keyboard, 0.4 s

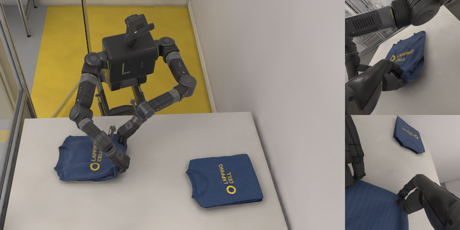R -135 1599 1011, -10 99 4, 96 11 -27, 3, tips 16 29 124, 22 47 125, 7 47 125, -13 47 122, -28 49 109. L -136 1600 1181, -8 100 -5, 83 10 55, 1, tips 14 -47 124, 21 -64 125, 4 -63 125, -13 -57 122, -28 -59 109. Base. Camera 2465, 6 76 65, 100 -8 0

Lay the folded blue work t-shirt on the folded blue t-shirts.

R> d15 r5 s6 k1 e3 l1 x3 L> d18 r5 s7 e1 x1
